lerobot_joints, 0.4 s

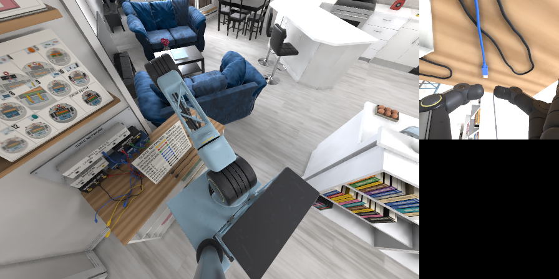R joints 5 66 -13 96 -12 33 56, 608 -250 895, -31 -26 -91, 54 -84 6, 16, tips 0 -21 158, 30 125 156, 0 18 160, -30 123 159. Torso joints 760. Base. Camera -7 158 1898, 41 -35 -84, -65 -76 0
{"j1.pos": 5.3, "j2.pos": 66.2, "j3.pos": -13.4, "j4.pos": 96.4, "j5.pos": -12.1, "j6.pos": 33.5, "j7.pos": 56.4, "grip.pos": 10, "thumb_x.pos": 0.0, "thumb_y.pos": -21.2, "thumb_z.pos": 157.8, "index_x.pos": 30.3, "index_y.pos": 125.2, "index_z.pos": 156.5, "middle_x.pos": 0.0, "middle_y.pos": 18.0, "middle_z.pos": 159.8, "ring_x.pos": -30.3, "ring_y.pos": 123.0, "ring_z.pos": 158.6, "t1.pos": 760.3, "forward.pos": 0.0, "left.pos": 0.0, "turn_left.pos": 0.0}

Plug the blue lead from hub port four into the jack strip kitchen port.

{"j1.pos": 5.6, "j2.pos": 68.9, "j3.pos": -13.6, "j4.pos": 94.0, "j5.pos": -8.9, "j6.pos": 34.9, "j7.pos": 60.2, "grip.pos": 13, "thumb_x.pos": 0.0, "thumb_y.pos": -23.2, "thumb_z.pos": 157.8, "index_x.pos": 30.3, "index_y.pos": 125.6, "index_z.pos": 155.8, "middle_x.pos": 0.0, "middle_y.pos": 21.0, "middle_z.pos": 159.8, "ring_x.pos": -30.3, "ring_y.pos": 126.7, "ring_z.pos": 154.9, "t1.pos": 760.3, "forward.pos": 0.0, "left.pos": 0.0, "turn_left.pos": 0.0}
